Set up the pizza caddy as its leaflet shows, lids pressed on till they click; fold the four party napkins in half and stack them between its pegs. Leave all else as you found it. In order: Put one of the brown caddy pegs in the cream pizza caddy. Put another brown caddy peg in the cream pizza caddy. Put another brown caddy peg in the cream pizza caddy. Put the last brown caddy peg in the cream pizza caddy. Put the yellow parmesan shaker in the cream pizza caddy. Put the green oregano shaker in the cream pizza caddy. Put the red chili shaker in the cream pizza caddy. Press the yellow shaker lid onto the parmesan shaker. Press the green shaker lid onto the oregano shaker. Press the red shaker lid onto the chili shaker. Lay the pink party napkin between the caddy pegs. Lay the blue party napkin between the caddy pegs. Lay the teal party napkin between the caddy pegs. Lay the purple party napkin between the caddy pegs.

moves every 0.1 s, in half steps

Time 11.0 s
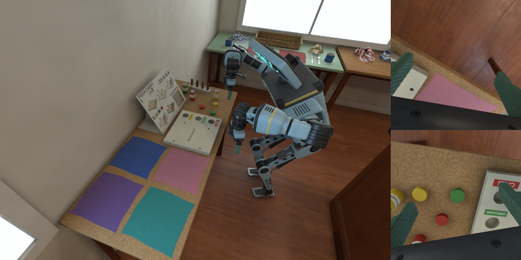C544 R559688537499600500504500400110e577647611 L555693427500600500504500400110e623634390

hold
B501501500
B504505500
B509511500
B514516500
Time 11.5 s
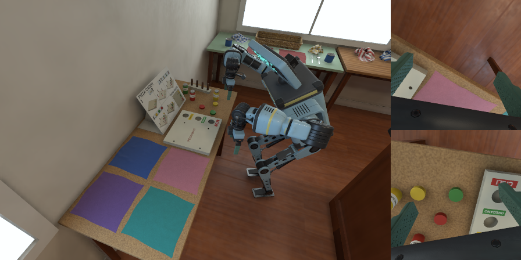C544 R558688535499600500504500400110e575647609 L554693425500600499504499400110e621634388

B517520500
B521524500
B524528500
B526531500
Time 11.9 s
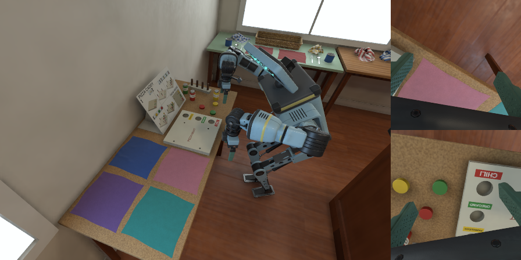C544 R549688524499600500504500400110e567647598 L545693414500600500504500400110e613634377

B528533500
B530535500
B531536500
B530536500
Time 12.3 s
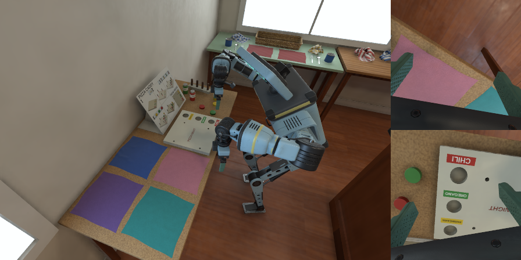C544 R536688508499600500504500400110e554647582 L532693398500600500504500400110e600634361

B530535500
B529534500
B527532500
B525529500
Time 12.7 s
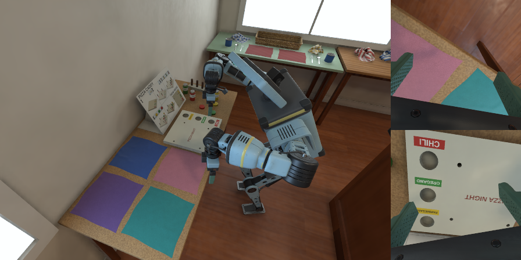C544 R524688492499600500504500400110e542647566 L520694382500600500504500400110e588634345

B523526500
B519522500
B515518500
B511513500
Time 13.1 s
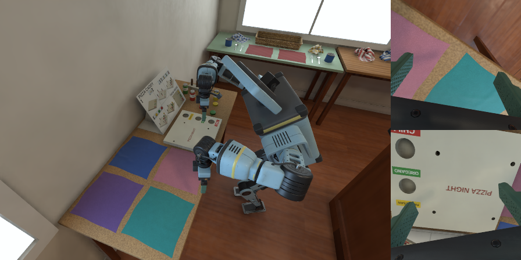C544 R516688483500600500504500400110e534647556 L512694373500600500504500400110e580634335

B507508500
hold
hold
hold
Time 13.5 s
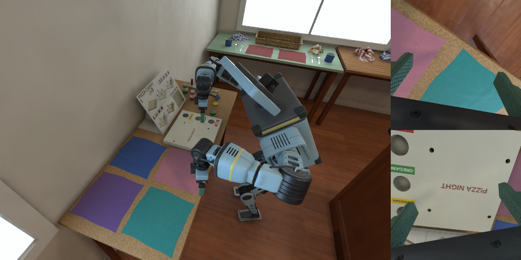C544 R514688480499600500504500400110e532647554 L510693370500600500504500400110e578634333

hold
hold
R502500509500502500500
R504502522500504500496
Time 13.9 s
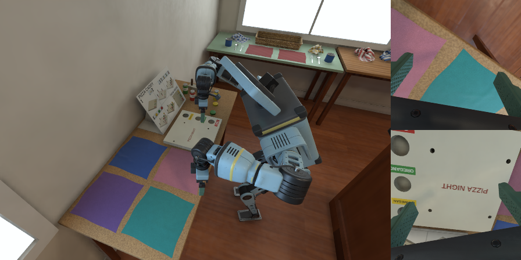C544 R514688481499600500504500400110e532647555 L510693370500600500504500400110e578634333

R506502538500506500500
R506504552500506500491
R509504570500510500500
R511506586499512498495
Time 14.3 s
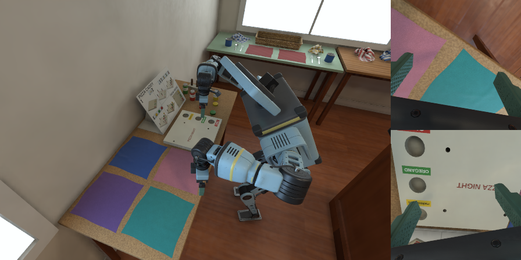C544 R515689490499600500499500400100e537649565 L510693370500600500504500400110e578634333

R513506595499514498500e550516578
R514506599502514499495e559514580
R515506598502514499500e562518574
R514508599502514499494
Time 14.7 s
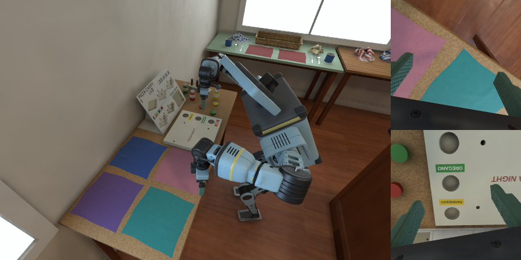C544 R518690514499600500487500401090e549653583 L510693370500600500504500400110e578634333

R514508599500514500500
R514506599500514500494
R514506599502514499500
R514506599502514499495
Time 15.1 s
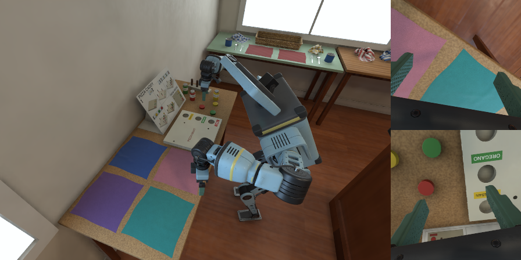C544 R521692536500600500476500403078e564660596 L510693370500600500504500400110e578634333

R512506598500516500500
R512508600500516500494
R512508600502514499500
R514506599502514499495
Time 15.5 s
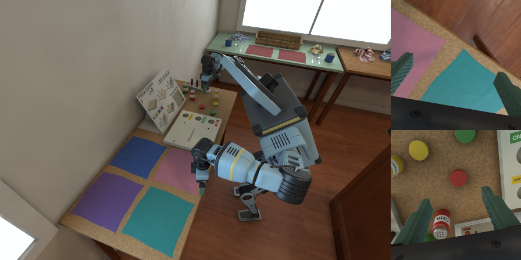C544 R524693558500600500465500406067e580667604 L510693370500600500504500400110e578634333

R514506599500514500500
R514508599500514500494
R514508599503514500500
R511508599503514500495
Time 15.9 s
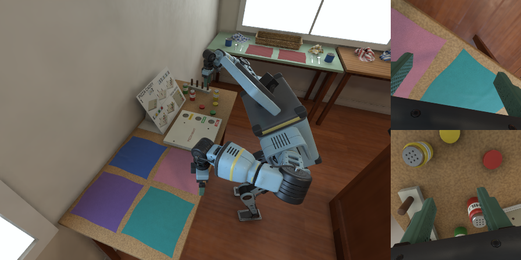C544 R527695580500600500455500411056e592671607 L510693370500600500504500400110e578634333

R511508599500514500500
R514510599500516500495
R513516595503514500500
R511522586503512500500
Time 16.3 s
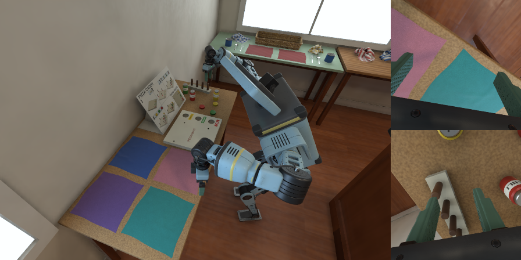C544 R529697602500600499446500416046e600674608 L510693370500600500504500400110e578634333

R508534558502508499500e516514501 Le502500499
R504544529500506500500
R498536511501502502500
R500526503
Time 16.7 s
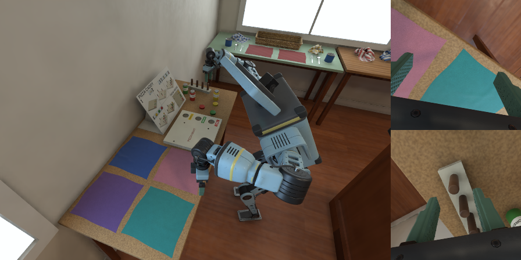C544 R530705611500600500442500419046e603676608 L510693370500600500504500400110e578634333

R500512500
R500504500
hold
hold
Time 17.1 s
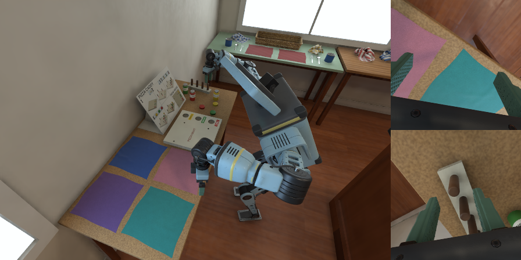C544 R530707611500600500442500419046e603676608 L510693370500600500504500400110e578634333

R500508500
R503520500
R504534502
R502546503
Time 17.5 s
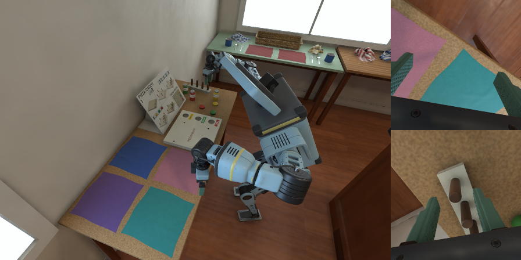C544 R531711611500600500442500419046e605677608 L510693370500600500504500400110e578634333

R501550502
R503548500
R501538502
R500524500
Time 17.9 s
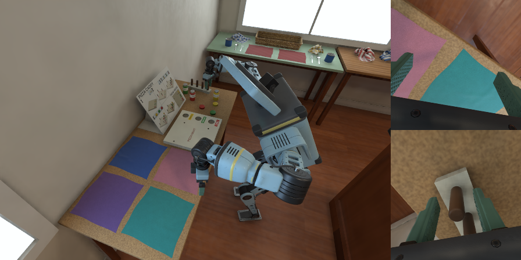C544 R531722611500600500442500419046e607677608 L510693370500600500504500400110e578634333

R500512500
hold
hold
R500500500500500500460
R500500500500500500460
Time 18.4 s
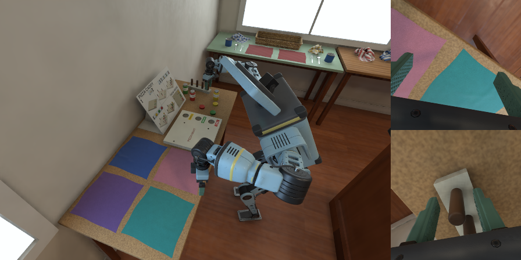C544 R531723611500600500442500419046e607677608 L510693370500600500504500400110e578634333

R500500500500500500460
hold
hold
hold
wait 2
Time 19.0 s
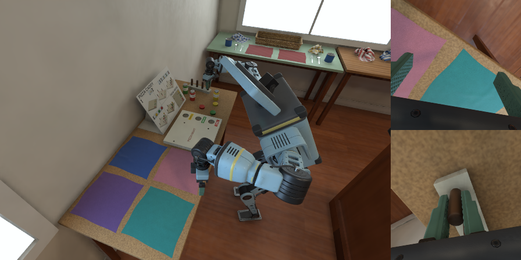C544 R531723611500600500442500419017e607677608 L510693370500600500504500400110e578634333

R500492500
R499482498
R499474498
R500468500
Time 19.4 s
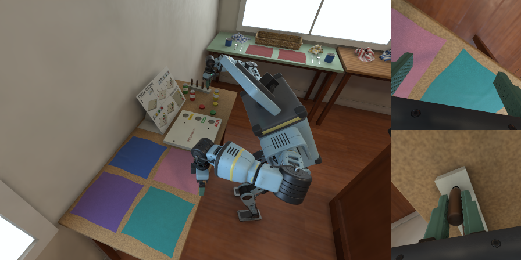C544 R531718611500600500442500419017e607677608 L510693370500600500504500400110e578634333

R500462500
R500460500
R498468501
R498480501
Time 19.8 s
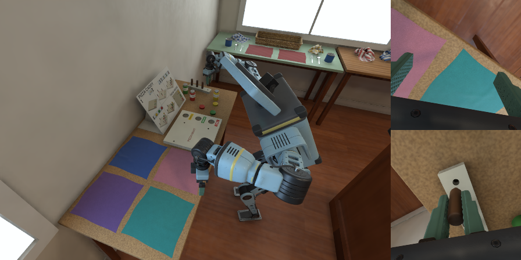C544 R531711611500600500442500419017e605676608 L510693370500600500504500400110e578634333

R500490500
hold
hold
hold
R500492500
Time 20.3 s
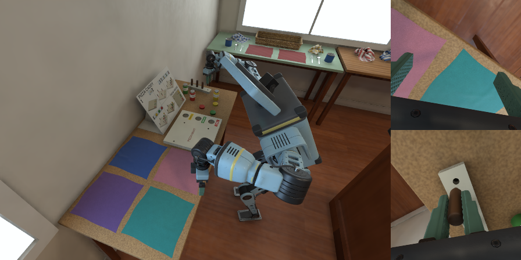C544 R531710611500600500442500419017e605676608 L510693370500600500504500400110e578634333

R499480498
R496464491
R492456479500498500500
R481460454500494500500
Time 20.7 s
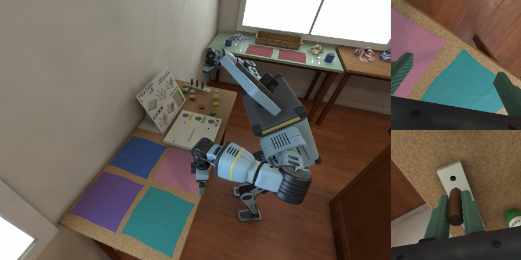C544 R530703609500600500442500418017e602675608 L510693370500600500504500400110e578634333

R472470431499490498500
R465484416499490498500
R465496409500490500500
R464500407500488500500
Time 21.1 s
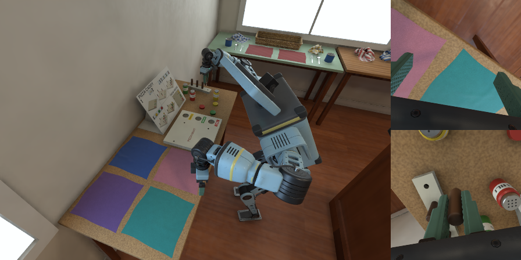C544 R524699594500600500448500415017e593672607 L510693370500600500504500400110e578634333

R463500406498488501500e447482489
R462500409498488501500e445478486 Le501496502
R464502407500488500500e440478482
R464500407500488500500e435482479
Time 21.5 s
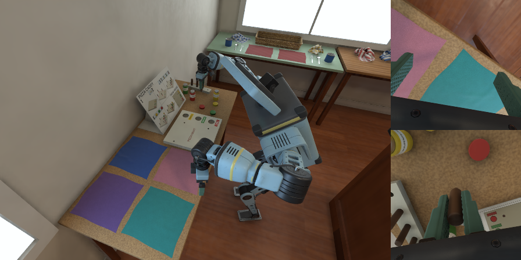C544 R515699571500600501457501410017e581668604 L510694370500600500504500400110e578634333

R464500407500488500500e434480474
R462500409500488500500e433478470
R462500409498488501500
R462500409498490501500
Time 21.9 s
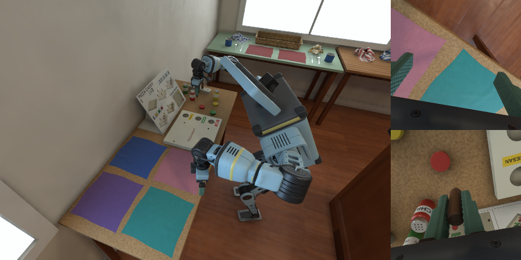C544 R507699550500600501466501406017e565664597 L510693370500600500504500400110e578634333

R462502409500490500500
R464502407500488500500
R464500407498488501500e438480446
R462500409498488501500
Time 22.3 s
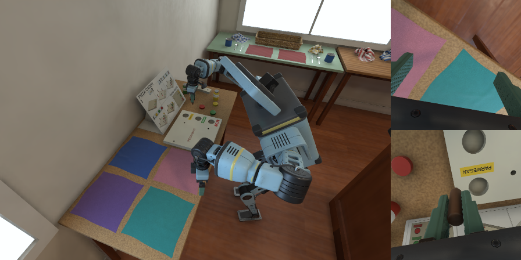C544 R499700529500600500474500403017e550660585 L510693370500600500504500400110e578634333

R463500410500488500500
R464502407500488500500
R462500409500488503500
R462500409500488503500
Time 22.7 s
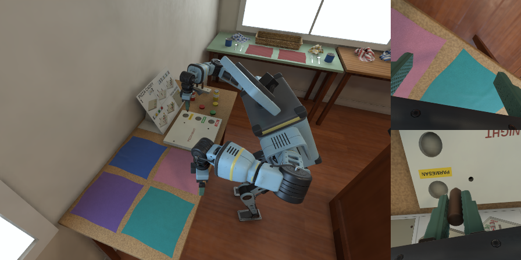C544 R491700509500600500483500401017e537658570 L510693370500600500504500400110e578634333

R462500409500488500500e457486418
R462500409500488500500
R464500407500488503500
R464502407500488503500
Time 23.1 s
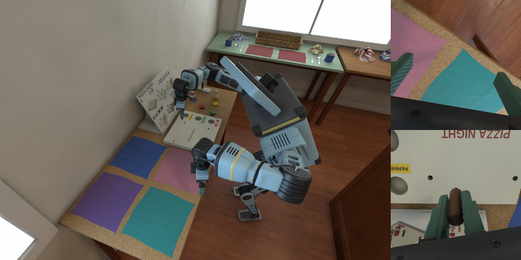C544 R484700491501600500491500400017e528656550 L510693370500600500504500400110e578634333

R462500409500490503500
R462502411501490502500
R464510415500488500500
R472528431498490501500
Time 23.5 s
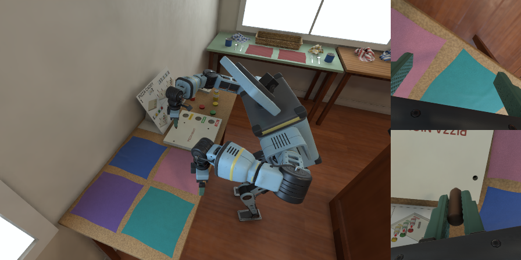C544 R476700471501600501500501400017e523657527 L510693370500600500504500400110e578634333

R479546451500494503500
R489554476
R497554492
R498542501
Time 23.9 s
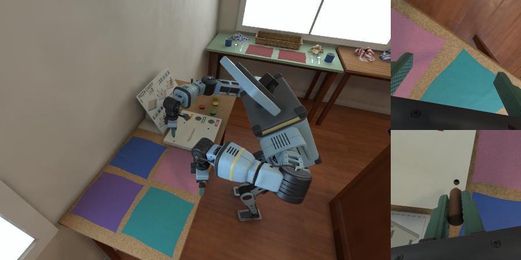C544 R473710461500600500504500400017e522663520 L510693370500600500504500400110e578634333

R500528503
R501512502
hold
hold
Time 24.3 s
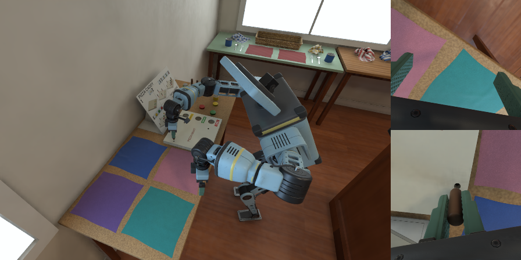C544 R473716461500600500503500400017e522665521 L510693370500600500504500400110e578634333

R500504497
R500510497
R500512497500498500500
R500510497
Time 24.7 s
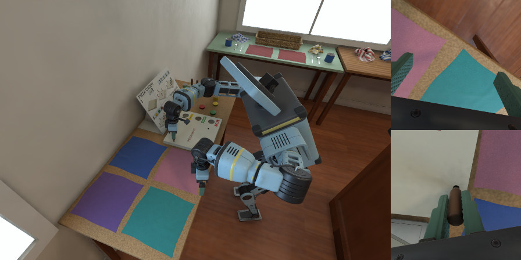C544 R473717461500600500504500400017e522666521 L510693370500600500504500400110e578634333

R502506499
hold
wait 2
R500502500
R500506500
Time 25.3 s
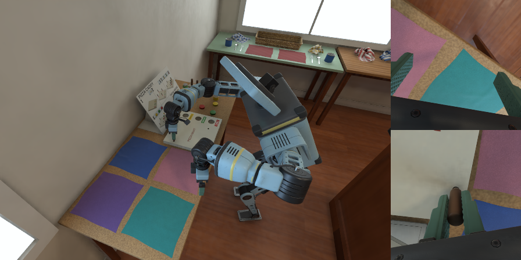C544 R473718461500600500504500400017e522666521 L510693370500600500504500400110e578634333

R500510500
R500512500
R500514500
R500516500
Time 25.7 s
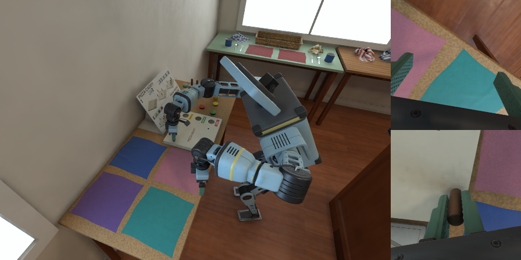C544 R473720461500600500504500400017e522668521 L510693370500600500504500400110e578634333

R500514500
R502512499
hold
hold
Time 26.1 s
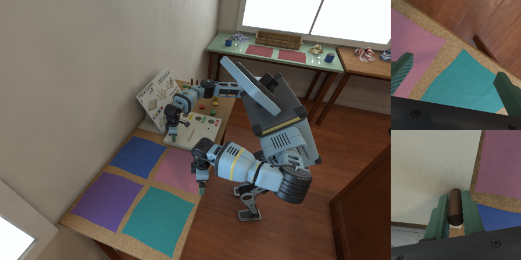C544 R473722461500600500504500400017e522669521 L510693370500600500504500400110e578634333

R501510502
R501512502
R501516502
R502518499
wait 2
R501514502
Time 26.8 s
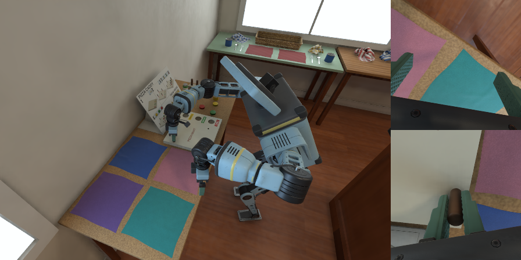C544 R473722461500600500504500400017e522669521 L510693370500600500504500400110e578634333

R501508502
R501502502
R502496499
hold
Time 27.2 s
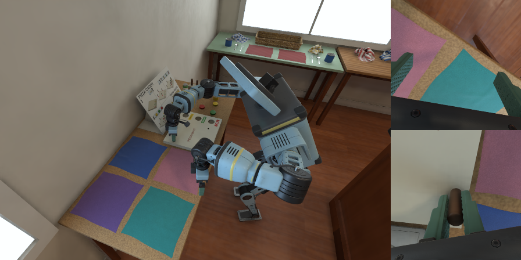C544 R473722461500600500504500400017e522669521 L510693370500600500504500400110e578634333

R502496499
hold
hold
R500496500
R500494500
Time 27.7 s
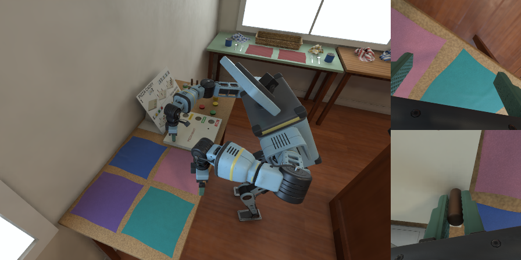C544 R473721461500600500504500400017e522668521 L510693370500600500504500400110e578634333

R502494499
hold
hold
hold
R501494502
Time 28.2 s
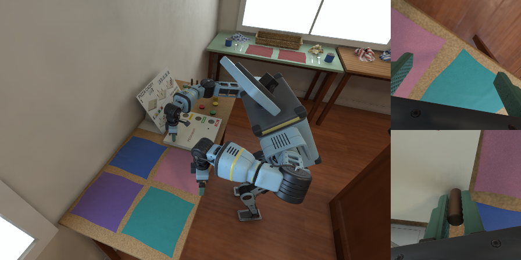C544 R473721461500600500504500400017e522668521 L510693370500600500504500400110e578634333

R500490500
R502486499
R502488499
R500492500
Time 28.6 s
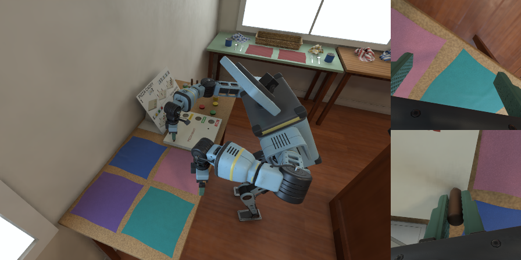C544 R473718461500600500504500400017e522667521 L510693370500600500504500400110e578634333

hold
hold
R498502501
R500506503
R500510503
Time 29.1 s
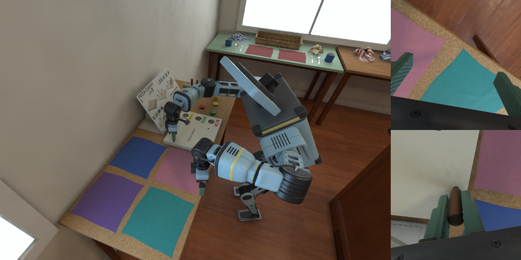C544 R473719461500600500504500400017e522667521 L510693370500600500504500400110e578634333

R500510500
R500512500
R500514500
R500512500
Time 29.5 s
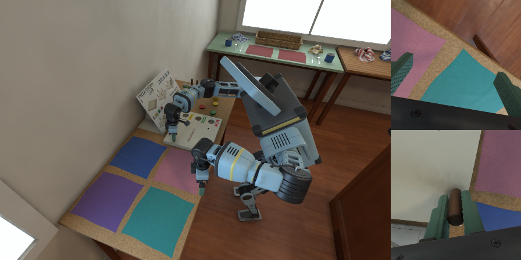C544 R473721461500600500504500400017e522668521 L510693370500600500504500400110e578634333

R500508500
R500504500
R500502500
hold
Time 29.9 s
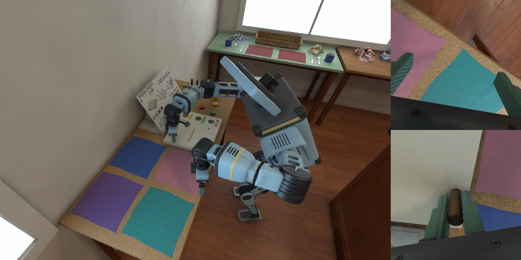C544 R473722461500600500504500400017e522669521 L510693370500600500504500400110e578634333

hold
R500504500
R500508500
R500512500
R500514500
R500518500
R500522500
R500526500
R500530500
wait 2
R500526500
R500520500
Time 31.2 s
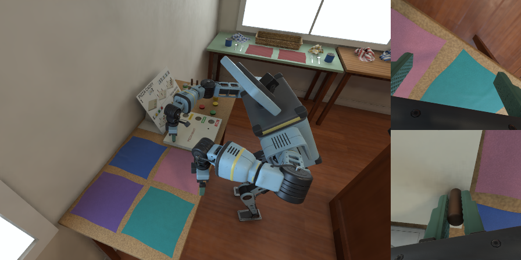C544 R473722461500600500504500400017e521669521 L510693370500600500504500400110e578634333

R500514500
R500508500e501496502
R500502500
R500498500
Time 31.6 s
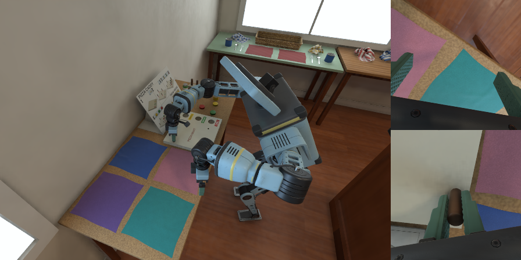C544 R473722461500600500504500400017e522668521 L510693370500600500504500400110e578634333

hold
hold
hold
R500502500
R500504500
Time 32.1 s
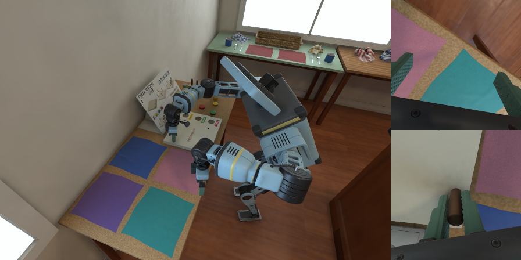C544 R473722461500600500504500400017e522668521 L510693370500600500504500400110e578634333

R500506500
R500508500
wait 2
R500508500500500500510
R500508500500500500507
hold
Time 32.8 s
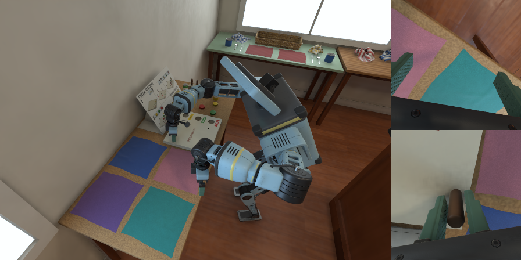C544 R473723461500600500504500400024e522668521 L510693370500600500504500400110e578634333

hold
R500498500500500500522
R500494500
hold
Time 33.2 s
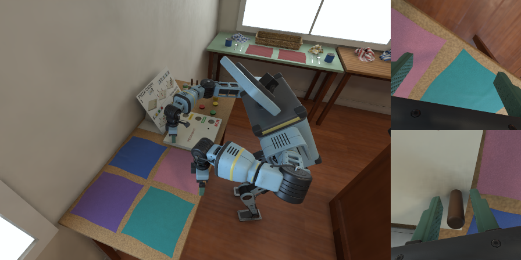C544 R473723461500600500504500400045e522668521 L510693370500600500504500400110e578634333

hold
hold
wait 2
R500490500
R500478500
